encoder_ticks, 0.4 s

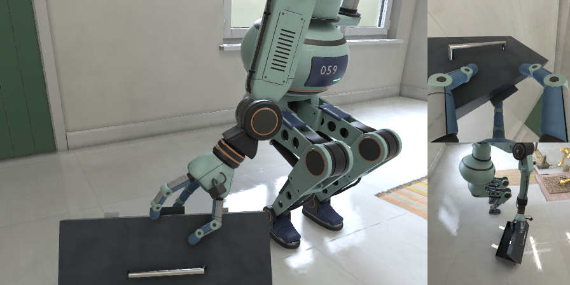R joints 51 78 84 62 -25 36, 196 -554 316, -18 -61 -77, -79 -38 48, 81, tips 0 -50 147, 43 25 146, -41 23 146. Torso joints 14. Camera 722 -774 677, -81 47 -34, 50 87 0
2624,2934,3000,2748,1762,2455,81,0,-50,147,43,25,146,-41,23,146,14

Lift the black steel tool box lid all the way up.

2594,2944,2884,3143,1761,1966,82,0,-50,147,43,25,146,-42,23,146,14
